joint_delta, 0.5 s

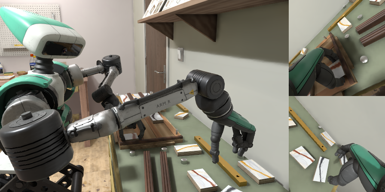R joints 120 79 -97 91 97 -66 -4, 555 -415 171, -1 0 -100, 96 28 0, 64, tips 15 7 124, 24 87 126, 7 86 125, -10 41 66, -22 39 60. L joints 112 24 -102 133 59 -92 109, 372 -7 55, 1 5 -100, -100 2 -1, 53, tips 15 -14 124, 24 -82 125, 6 -82 125, -10 -43 56, -22 -42 51. Torso joints 203. Base. Camera 242 -888 463, 20 95 -25, 98 -22 -2

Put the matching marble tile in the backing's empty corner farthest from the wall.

Rt500500500i500499500m500500500r500500500l501500500 L498503503497507505494510t500505500i500495500m500495500r500500500l501501501 B500500500
